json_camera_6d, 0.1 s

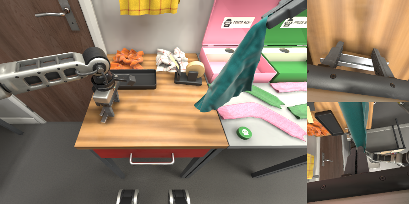R 216 -152 246, -71 43 56, 5 82 -57, 2. L -155 18 535, 0 61 79, -13 78 -61, 60. Base. Head 0 52. Camera 1248, 0 -62 -79
{"right": {"position": [0.216, -0.152, 0.246], "rotation": [0.706, 0.376, 0.601, 0.052, 0.818, -0.572], "gripper": 0.002}, "left": {"position": [-0.155, 0.018, 0.535], "rotation": [0.992, 0.099, -0.076, -0.125, 0.783, -0.610], "gripper": 0.060}, "base": [0.000, 0.000, 0.000], "head": [0.000, 0.908]}

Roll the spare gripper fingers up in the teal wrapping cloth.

{"right": {"position": [0.216, -0.152, 0.246], "rotation": [0.706, 0.375, 0.601, 0.052, 0.818, -0.572], "gripper": 0.000}, "left": {"position": [-0.155, 0.018, 0.535], "rotation": [0.992, 0.099, -0.076, -0.125, 0.783, -0.610], "gripper": 0.060}, "base": [0.000, 0.000, 0.000], "head": [0.000, 0.908]}
